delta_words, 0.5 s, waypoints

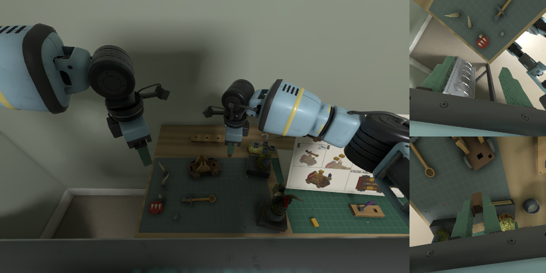R 90 485 400, 1 100 -1, 14 1 99, 16. L -158 361 292, -1 100 0, 47 0 -88, 72. Base. Camera 643, 0 73 68, 100 0 0

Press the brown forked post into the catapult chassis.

R left 51 down 64 away 25 ccw 18 close 16 L right 0
